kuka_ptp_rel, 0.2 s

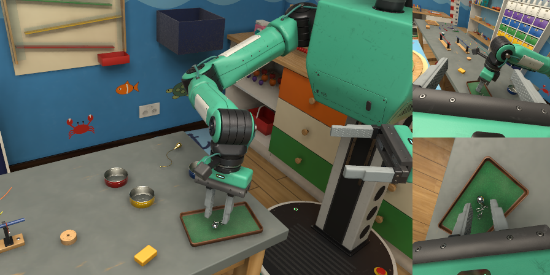R joints 69 6 -70 77 -120 94 35, 650 62 820, 13 7 -99, 48 -88 0, 31. L joints 11 37 9 135 -108 54 -6, 531 239 1046, 73 -68 -7, -67 -73 7, 110. Torso joints 539. Camera 1083 518 1386, -55 -66 -51, -79 61 7

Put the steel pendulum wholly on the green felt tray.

R: PTP_REL {A1 0.74, A2 2.76, A3 0.84, A4 7.17, A5 -2.27, A6 -1.31, A7 3.23}
R: GRIP(39.9)
